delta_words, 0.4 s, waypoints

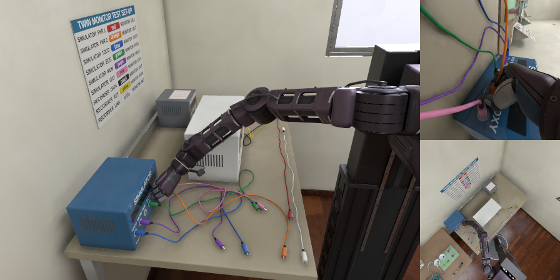R -205 624 730, -72 67 15, -15 5 -99, 0, tips 19 35 87, 16 44 89, 5 38 51, -9 36 46, -19 36 42. Base. Camera 666, -2 49 87, 100 4 0

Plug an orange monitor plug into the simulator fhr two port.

R left 1 up 2 tipnear 1 cw 1t499514491i504485489m500500501r500500500l500500501 B500500500
